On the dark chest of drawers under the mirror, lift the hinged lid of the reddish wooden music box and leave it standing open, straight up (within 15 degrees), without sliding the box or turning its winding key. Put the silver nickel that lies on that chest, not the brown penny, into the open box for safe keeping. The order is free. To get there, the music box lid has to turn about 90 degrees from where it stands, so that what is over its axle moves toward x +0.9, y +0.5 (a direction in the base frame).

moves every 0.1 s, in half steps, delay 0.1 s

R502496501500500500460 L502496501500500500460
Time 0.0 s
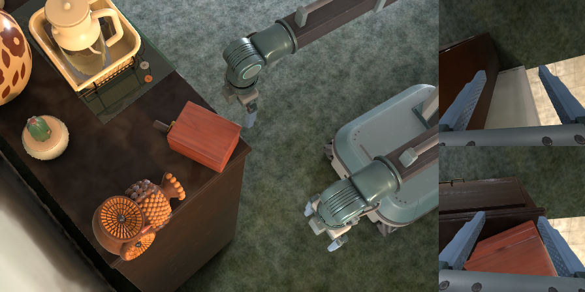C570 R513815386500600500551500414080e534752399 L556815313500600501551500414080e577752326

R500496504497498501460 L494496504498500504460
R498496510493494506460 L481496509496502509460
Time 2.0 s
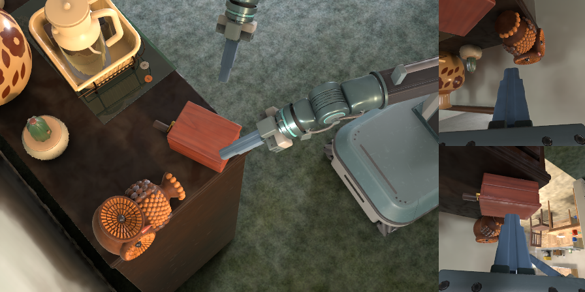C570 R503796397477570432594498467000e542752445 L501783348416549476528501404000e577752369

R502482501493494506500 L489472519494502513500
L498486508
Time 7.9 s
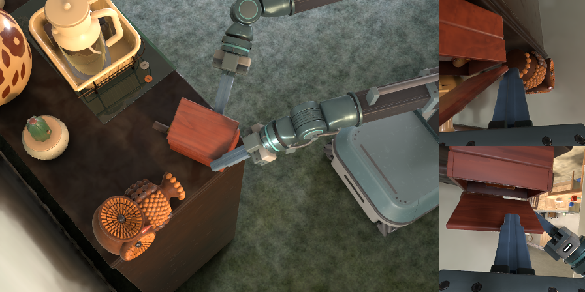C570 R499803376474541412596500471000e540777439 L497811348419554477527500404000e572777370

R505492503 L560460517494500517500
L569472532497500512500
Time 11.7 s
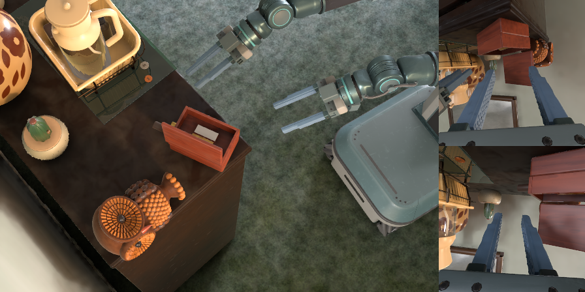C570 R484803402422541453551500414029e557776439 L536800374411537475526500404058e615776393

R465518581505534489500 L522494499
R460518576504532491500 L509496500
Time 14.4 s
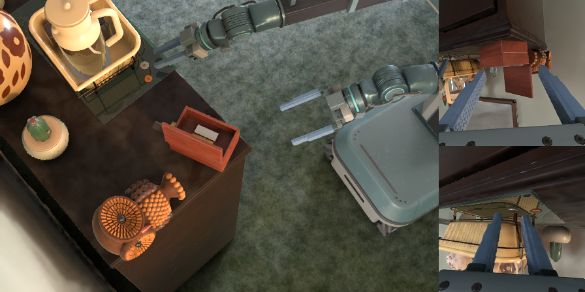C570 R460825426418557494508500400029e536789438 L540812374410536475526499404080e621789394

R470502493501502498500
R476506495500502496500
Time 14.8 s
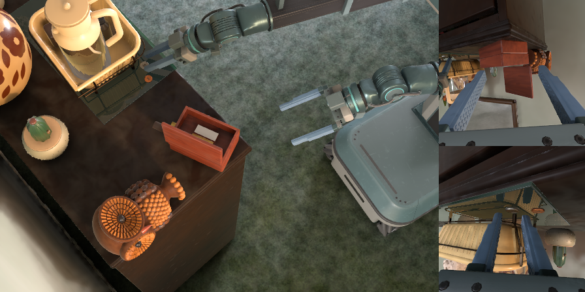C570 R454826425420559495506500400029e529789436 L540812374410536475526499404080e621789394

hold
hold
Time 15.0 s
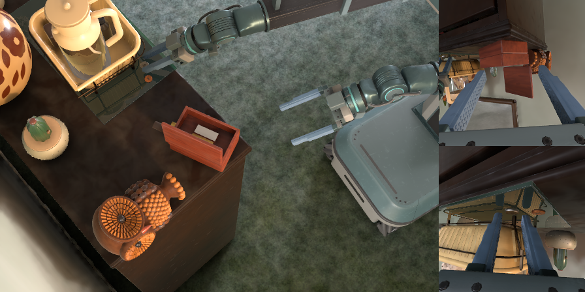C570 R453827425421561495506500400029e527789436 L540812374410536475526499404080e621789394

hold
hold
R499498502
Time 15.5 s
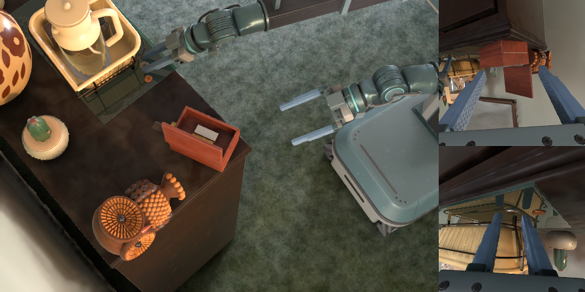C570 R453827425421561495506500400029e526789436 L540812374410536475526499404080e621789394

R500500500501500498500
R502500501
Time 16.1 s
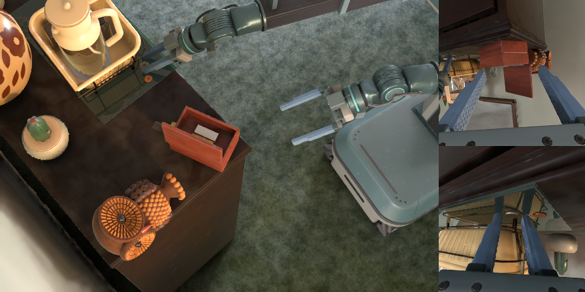C570 R452828425422563495506500400029e525789436 L540812374410536475526499404080e621789394

R503496499
hold
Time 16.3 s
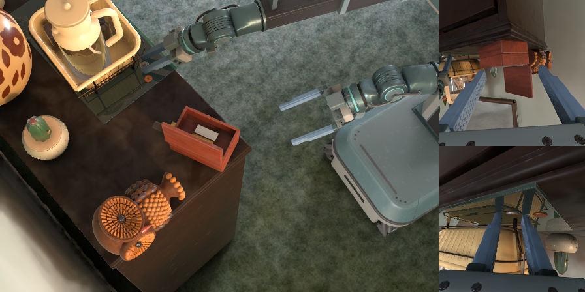C570 R452828425422562495506500400029e525789436 L540812374410536475526499404080e621789394

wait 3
R500496500
R497496501500500500497
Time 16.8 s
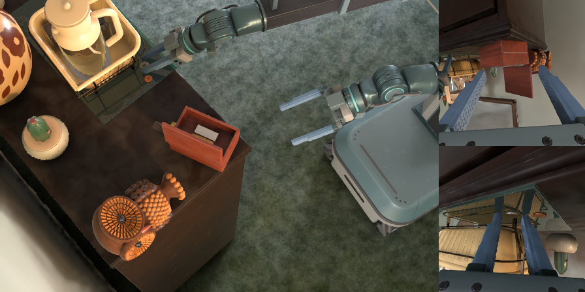C570 R452828425422562495506500400029e525789436 L540812374410536475526499404080e621789394

hold
hold
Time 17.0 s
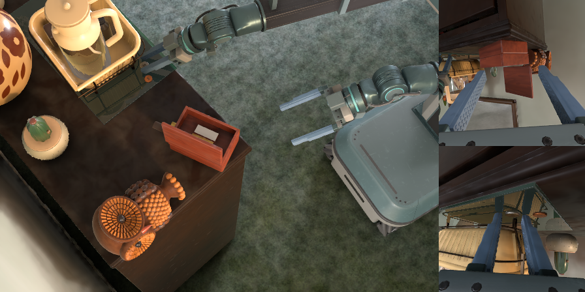C570 R452828425422563495506500400029e524789436 L540812374410536475526499404080e621789394

R503496499
R503496499500500500497
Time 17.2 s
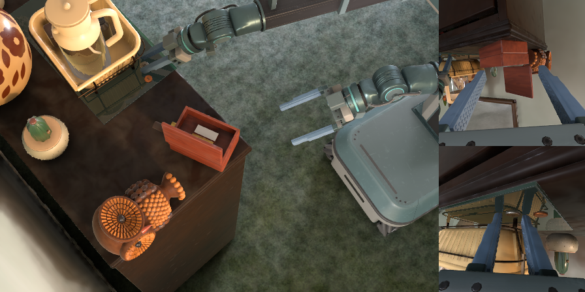C570 R452828425422562495506500400026e524789436 L540812374410536475526499404080e621789394

hold
R502496501500500500497
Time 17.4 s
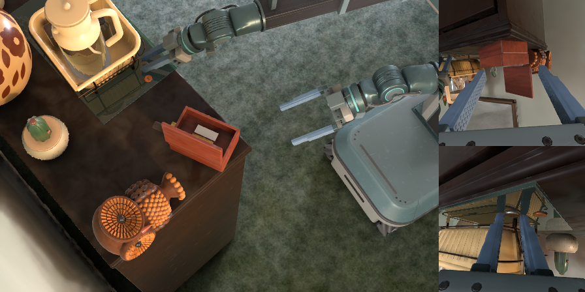C570 R452828425422562495506500400023e524789436 L540812374410536475526499404080e621789394

hold
R502496501500500500497
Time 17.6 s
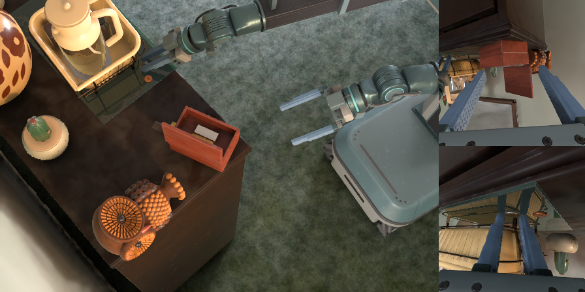C570 R452828425422562495506500400021e524789436 L540812374410536475526499404080e621789394

hold
hold
R503496499
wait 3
R511494501499500502500
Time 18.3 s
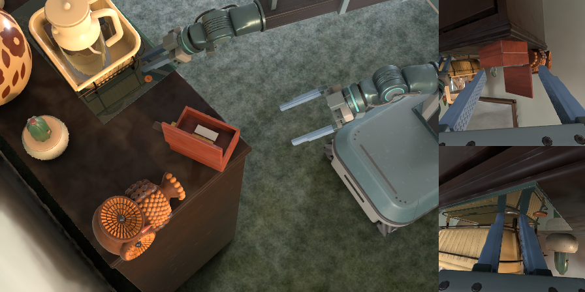C570 R452828425422562495506500400021e524789436 L540812374410536475526499404080e621789394

R523490502
R535484501499500506500
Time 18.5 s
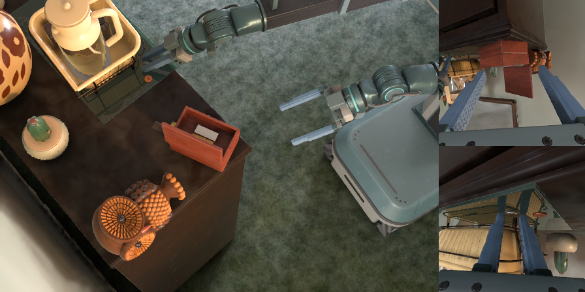C570 R453828425422562495506500400021e525789436 L540812374410536475526499404080e621789394

R541480502500500509500
R541482502500500509500
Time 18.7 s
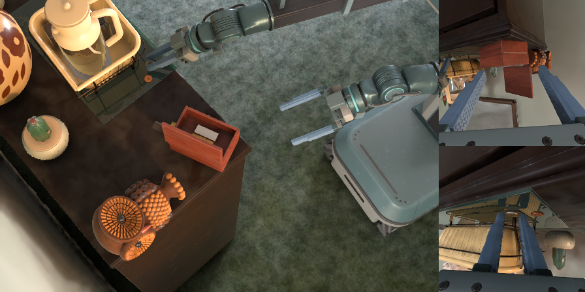C570 R457827425420560495506500400021e529789436 L540812374410536475526499404080e621789394

R535484501499500506500
R522490501
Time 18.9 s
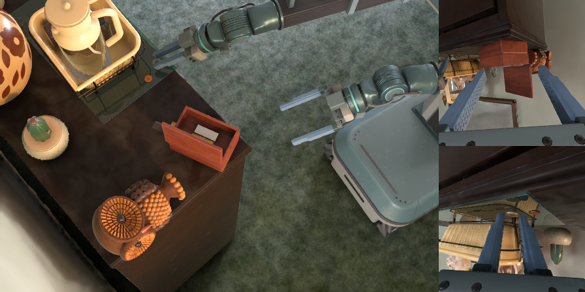C570 R461825426418558495506500400021e535789437 L540812374410536475526499404080e621789394

hold
hold
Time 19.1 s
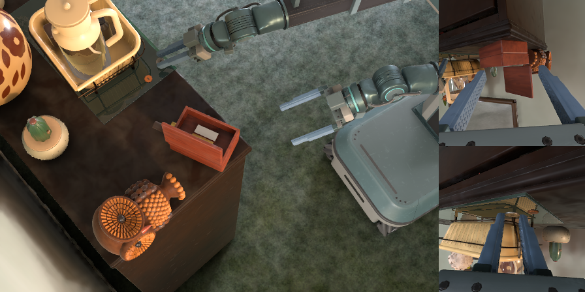C570 R463825426418557495506500400021e538789437 L540812374410536475526499404080e621789394

hold
R503494499
R503484499e500490500 L503486499e500490500
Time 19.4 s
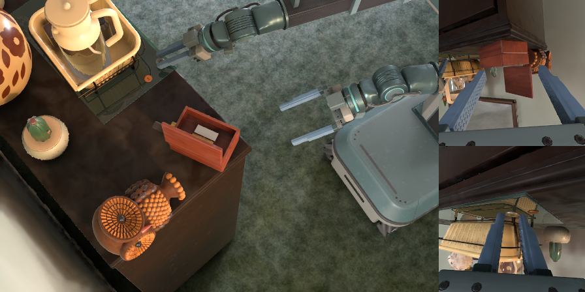C570 R462825426418557495506500400021e537789437 L540812374410536475526499404080e621789394

R502468501e500472500 L503470499e500472500
R504454502e500460500 L504454502e500460500
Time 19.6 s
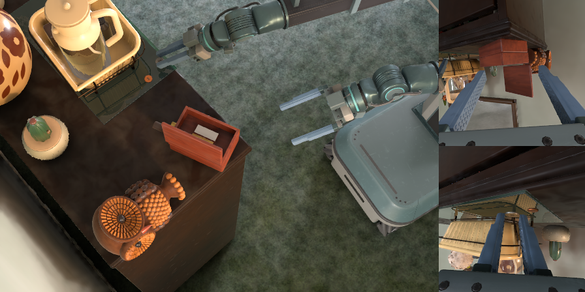C570 R462823426418557495506500400021e537788437 L540810374410537475526499404080e621788394

R504448502e502456501 L504448502e500456500
R503450499e500456500 L502452501e500456500
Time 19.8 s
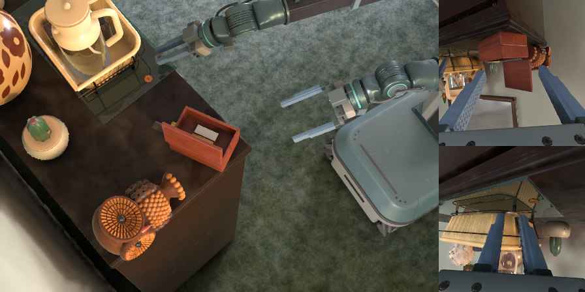C570 R462818426418557495506500400021e537784437 L540805374410536475526499404080e621784394

R503462499e498466499 L503464499e498466499
R503480499e500484500 L503480499e500484500
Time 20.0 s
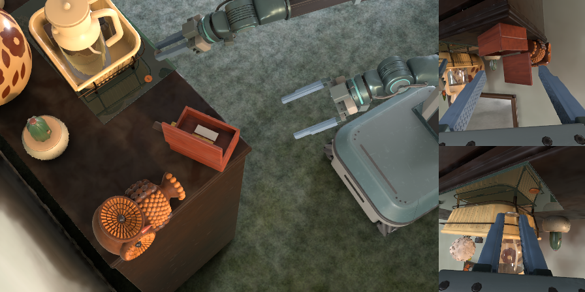C570 R462813426418557495506500400021e537778437 L540801374410537475526499404080e621778394

hold
hold
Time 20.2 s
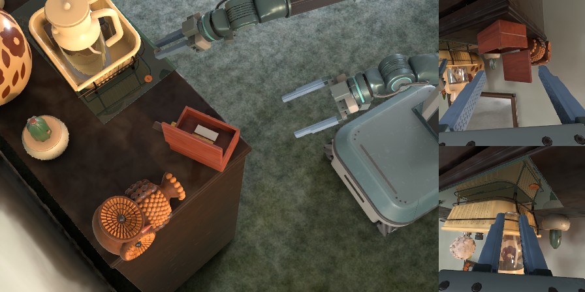C570 R463812426418557495506500400021e537776437 L540799374410537475526499404080e621776394

hold
hold
R514490489501494503500
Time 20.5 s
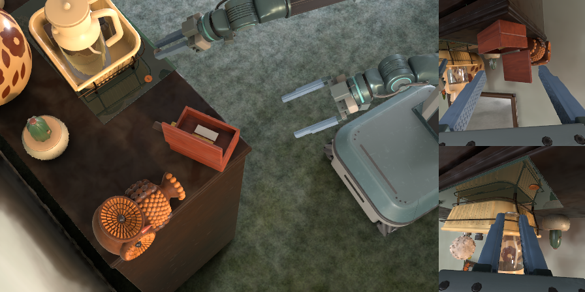C570 R462812426418557495506500400021e537776437 L540800374410536475526499404080e621776394

R523486473500486504500
R531486462499478506500
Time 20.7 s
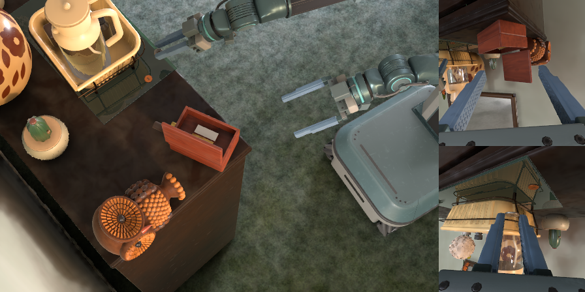C570 R463812425418556494508500400021e538776437 L540800374410536475526499404080e621776394

R535486454499474506500
R533486453499470506500
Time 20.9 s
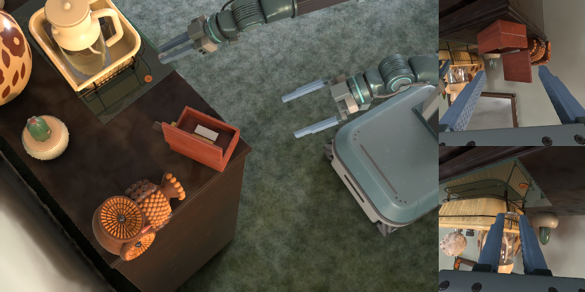C570 R466811421417555487516500401021e542776437 L540799374410536475526499404080e621776394

R529488456500468504500
R526490459498468504500
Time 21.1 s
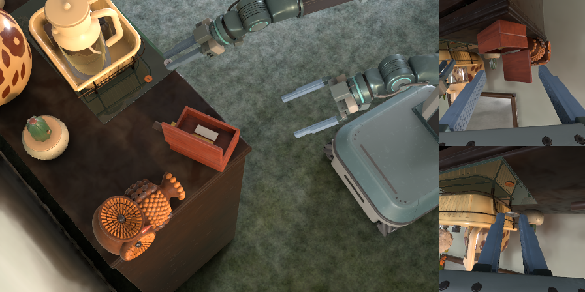C570 R470810415418553478527500404021e545776438 L540799374410536475526499404080e621776394

R524492458498468504500
R525492456499468502500
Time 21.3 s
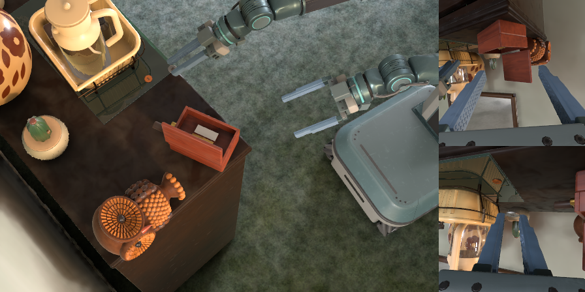C570 R473809411421552468538500407021e546776439 L540799374410536475526499404080e621776394

R526492455499466502500
R527492451499464502500
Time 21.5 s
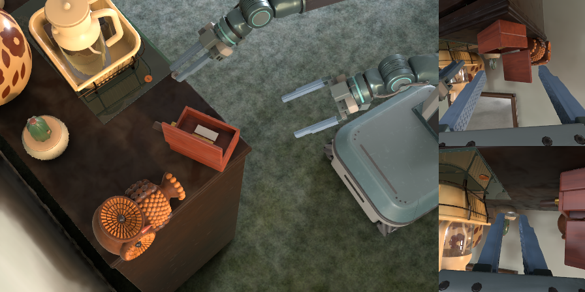C570 R475809406425551458549500413021e546776440 L540799374410536475526499404080e621776394

R529490447498464504500
R534488441498466504500
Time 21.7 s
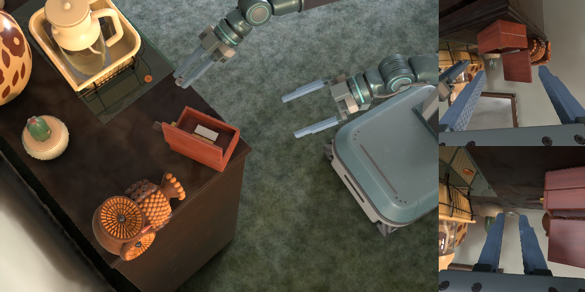C570 R478808401431551449560500420021e545776441 L540799374410536475526499404080e621776394

R539490436496466503500
R538490438496466503500
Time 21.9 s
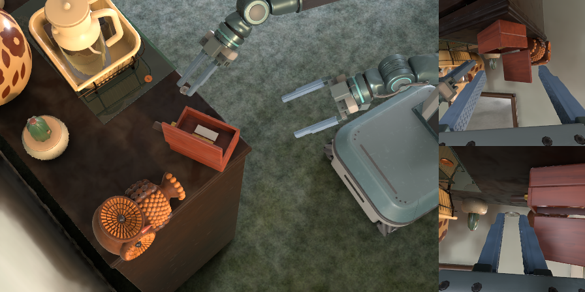C570 R481808394437549440570501428021e544776440 L540799374410536475526499404080e621776394

R536492442499466502500
R535498444500470500500
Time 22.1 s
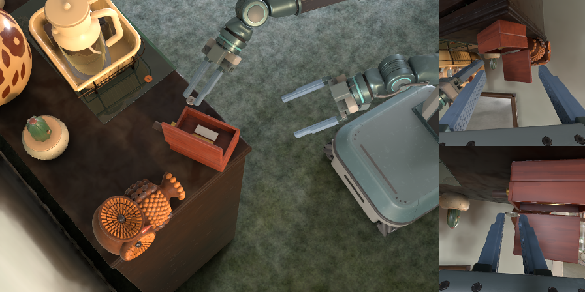C570 R485807388445548432578500438021e543776438 L540799374410536475526499404080e621776394

R535504448504474497500
R531514457509482495500
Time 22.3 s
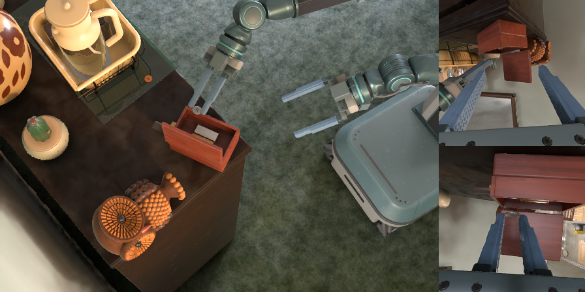C570 R488807381453548426585501447021e541776436 L540799374410536475526499404080e621776394

R525524465512492493500
R515524476512498493500
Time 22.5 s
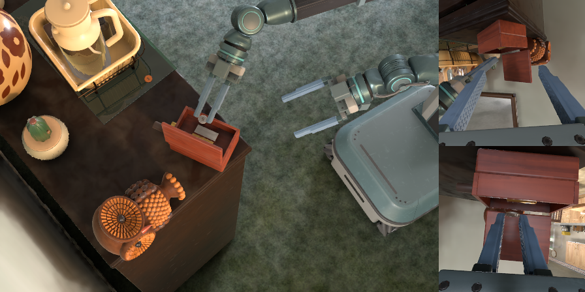C570 R492809376460551424589501454021e540776433 L540799374410536475526499404080e621776394

R507516490509500495500
R504508497505500498500
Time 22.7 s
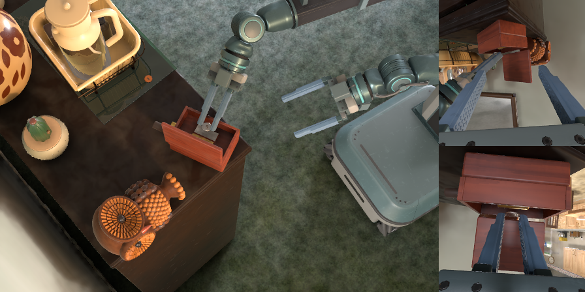C570 R493812374462556426589500454021e540776429 L540799374410536475526499404080e621776394

hold
hold
